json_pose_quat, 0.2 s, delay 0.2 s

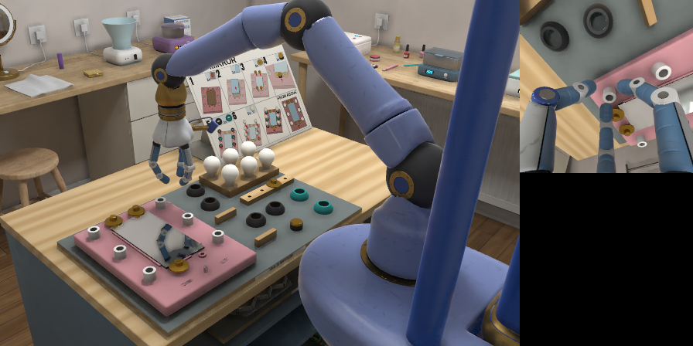R 588 90 114, 0 0 -100, -50 86 0, 30, tips 0 -23 146, 20 12 146, -20 11 147. Base. Camera -315 753 696, 61 -64 -46, -72 -69 1
{"arm": {"position": [0.588, 0.090, 0.114], "rotation": [0.001, -0.261, 0.965, 0.000], "gripper": 0.030, "thumb": [0.000, -0.023, 0.146], "index": [0.020, 0.012, 0.146], "middle": [-0.020, 0.011, 0.147]}, "base": [0.000, 0.000, 0.000]}

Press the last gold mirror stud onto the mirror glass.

{"arm": {"position": [0.558, -0.004, 0.115], "rotation": [-0.003, -0.260, 0.966, 0.000], "gripper": 0.031, "index": [0.021, 0.012, 0.146], "middle": [-0.020, 0.012, 0.146]}}
